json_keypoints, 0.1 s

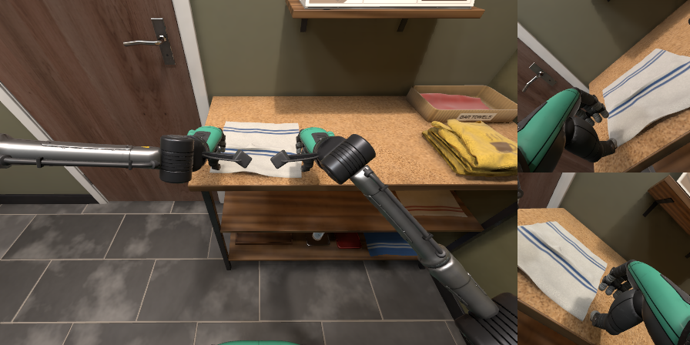R 558 -114 874, 32 2 -95, 95 6 32, 36, tips 15 21 124, 21 72 125, 4 72 125, -13 72 122, -27 74 109. L 563 104 874, 33 -2 -94, -94 7 -33, 36, tips 15 -22 125, 21 -72 125, 4 -72 125, -12 -72 122, -27 -74 110. Base. Head 0 38. Camera 158 0 1257, 68 0 -74, 0 -100 0
{"right": {"points": [519.5, -115.9, 987.3, 531.4, -115.6, 864.7, 584.1, -112.5, 882.5], "thumb": [15.3, 21.4, 124.5], "index": [20.7, 71.9, 125.0], "middle": [3.7, 72.3, 125.4], "ring": [-12.6, 72.3, 121.9], "little": [-27.2, 74.2, 109.3]}, "left": {"points": [523.5, 106.3, 987.3, 537.1, 105.8, 864.9, 589.5, 102.0, 883.4], "thumb": [15.1, -21.6, 124.5], "index": [20.9, -72.3, 125.5], "middle": [3.9, -72.2, 125.1], "ring": [-12.3, -71.8, 121.9], "little": [-27.5, -74.3, 109.5]}, "base": [0.0, 0.0, 0.000], "head": [0.000, 0.661]}

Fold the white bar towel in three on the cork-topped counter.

{"right": {"points": [507.5, -115.7, 980.3, 518.5, -115.6, 857.6, 571.4, -112.4, 875.0], "thumb": [15.2, 21.0, 124.5], "middle": [4.1, 71.9, 125.2], "ring": [-12.7, 72.4, 121.9], "little": [-27.1, 74.4, 109.3]}, "left": {"points": [511.7, 106.1, 980.0, 524.3, 105.9, 857.3, 577.4, 102.1, 875.7], "thumb": [15.1, -21.1, 124.8], "index": [20.9, -73.1, 125.2], "middle": [4.2, -72.1, 125.2], "ring": [-12.3, -72.0, 122.0], "little": [-27.4, -74.2, 109.2]}, "base": [-0.2, 0.0, 0.000]}
